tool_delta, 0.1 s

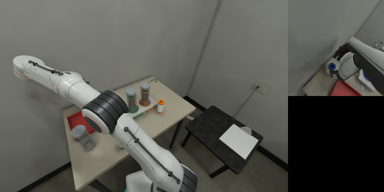R -447 457 559, -19 97 14, 62 0 79, 55, tips 21 28 176, 34 105 178, 8 105 177, -14 57 94, -30 55 85. Camera 609, 0 67 74, 100 0 0

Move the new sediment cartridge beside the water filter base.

R498500510500500500501t500500500i500500500m500500500r500500499l500500500
